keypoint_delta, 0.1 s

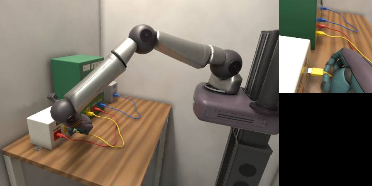R -250 426 630, -39 89 24, 54 1 84, 0, tips 15 37 106, 19 53 108, 6 45 62, -10 43 56, -22 42 51. Camera 464, 2 34 94, 100 -6 0

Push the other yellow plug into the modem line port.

R496499501497499496502500503t504513493i503487492m500499501r500500500l500500500
